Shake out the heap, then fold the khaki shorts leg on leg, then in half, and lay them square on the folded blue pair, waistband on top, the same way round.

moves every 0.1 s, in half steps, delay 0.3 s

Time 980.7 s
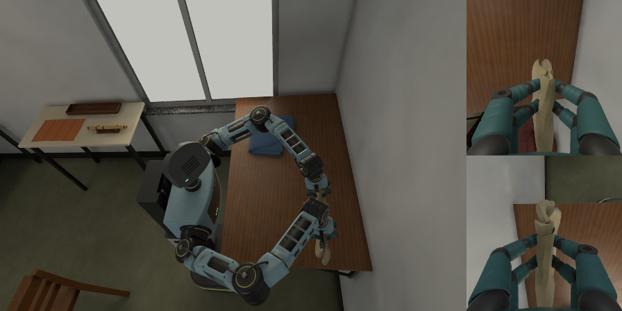C554 R556761335525597498404525508007t519487628i519511629m481512629r481489629e486709284 L560761380525597498596475492006t518513629i519491628m481490628r481512629e504712445

hold
hold
hold
hold
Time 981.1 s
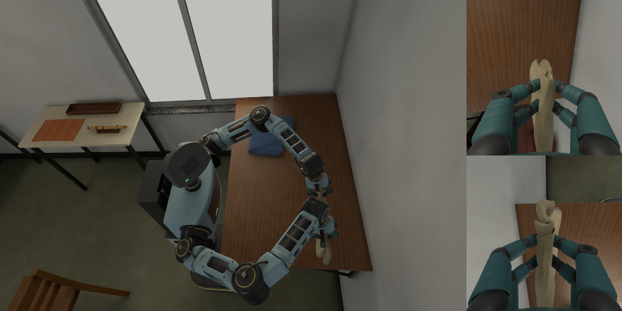C554 R556760335526597498404526508007t519487628i519511629m481512629r481489629e486709283 L560760379526597498596474492006t518513629i519491628m481490628r481512629e504711445

hold
hold
hold
hold
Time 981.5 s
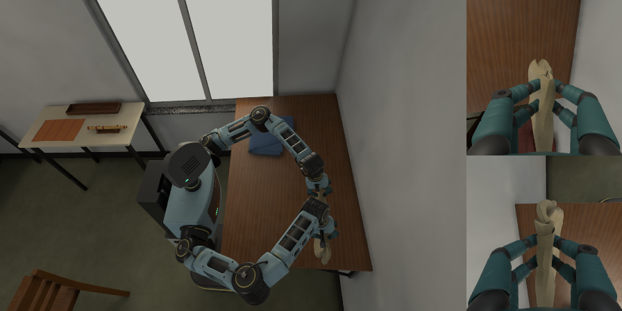C554 R556760335526597498404526508007t519487628i519511629m481512629r481489629e486709283 L560760379526597498596474492006t518513629i519491628m481490628r481512629e504711445

hold
hold
hold
hold
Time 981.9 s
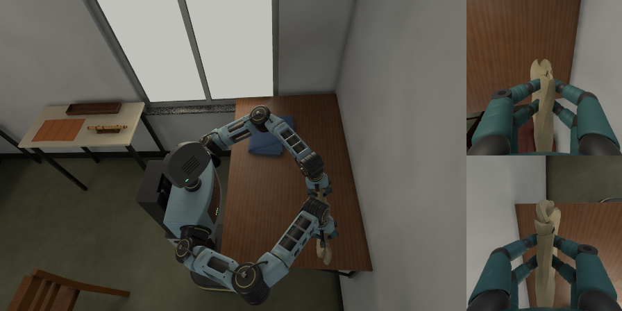C554 R556760335526597498404526508007t519487628i519511629m481512629r481489629e486709283 L560760379526597498596474492006t518513629i519491628m481490628r481512629e504711445

hold
hold
hold
hold
